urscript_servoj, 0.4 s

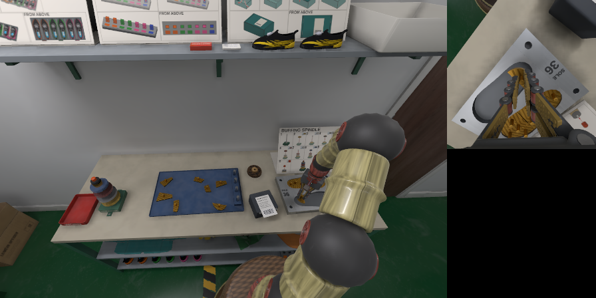R joints 47 20 33 95 0 32 10, 397 -390 90, 0 1 -100, 85 53 0, 10. Torso joints 257. Base. Camera 54 162 950, 67 -21 -71, -30 -95 0
servoj([0.8196, 0.3495, 0.5755, 1.6620, 0.0070, 0.5564, 0.1827])
rq_move(236)
set_torso([0.257])
set_base([0.000, 0.000, 0.0000])

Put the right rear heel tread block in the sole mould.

servoj([0.8206, 0.3816, 0.5929, 1.6487, 0.0076, 0.5214, 0.2151])
rq_move(242)
